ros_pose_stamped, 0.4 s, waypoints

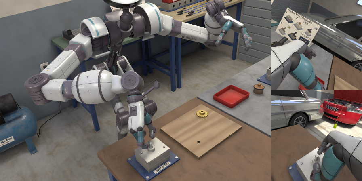R 846 -317 92, 33 21 -92, 58 -81 2, 18, tips 24 31 133, 25 85 135, 9 56 79. L 686 308 272, 46 -65 -61, -76 -64 12, 119, tips 21 13 152, 30 -130 154, 6 -130 154. Camera 1495 -694 810, -75 39 -53, 52 85 -11
right_pose: {position: {x: 0.8457, y: -0.3171, z: 0.0917}, orientation: {x: -0.933, y: -0.303, z: -0.191, w: 0.049}}
right_gripper: {position: 0.0183}
right_thumb: {thumb_x: 0.0241, thumb_y: 0.0315, thumb_z: 0.1329}
right_index: {index_x: 0.0254, index_y: 0.0846, index_z: 0.1351}
right_middle: {middle_x: 0.0087, middle_y: 0.0558, middle_z: 0.0792}
left_pose: {position: {x: 0.6862, y: 0.3078, z: 0.2723}, orientation: {x: 0.825, y: -0.353, z: 0.377, w: 0.231}}
left_gripper: {position: 0.1190}
left_thumb: {thumb_x: 0.0213, thumb_y: 0.0135, thumb_z: 0.1519}
left_index: {index_x: 0.0299, index_y: -0.1296, index_z: 0.1536}
left_middle: {middle_x: 0.0058, middle_y: -0.1301, middle_z: 0.1545}

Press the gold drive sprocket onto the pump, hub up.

right_pose: {position: {x: 0.7993, y: -0.2127, z: 0.1294}, orientation: {x: -0.926, y: -0.325, z: -0.186, w: 0.051}}
right_gripper: {position: 0.0210}
right_thumb: {thumb_x: 0.0242, thumb_y: 0.0294, thumb_z: 0.1332}
right_index: {index_x: 0.0248, index_y: 0.0875, index_z: 0.1351}
right_middle: {middle_x: 0.0087, middle_y: 0.0546, middle_z: 0.0916}
left_pose: {position: {x: 0.6858, y: 0.3084, z: 0.2724}, orientation: {x: 0.825, y: -0.353, z: 0.377, w: 0.231}}
